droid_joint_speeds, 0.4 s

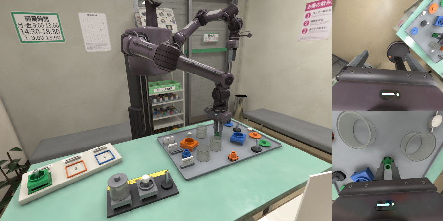R joints 78 22 -105 74 -68 -5 74, 519 -114 38, 0 0 -100, -93 37 0, 19. L joints 145 43 -137 100 -80 36 134, 483 286 376, 0 0 -100, 0 -100 0, 110. Torso joints 844. Base. Camera 698 -882 452, -51 79 -35, 85 53 -5

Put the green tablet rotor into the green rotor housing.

[0.07, 0.08, 0.01, 0.13, -0.06, 0.01, 0.05, 0.89, 0.00, 0.01, 0.00, 0.01, 0.01, -0.01, 0.01, 0.00, 0.004, 0.000, 0.000, 0.000]
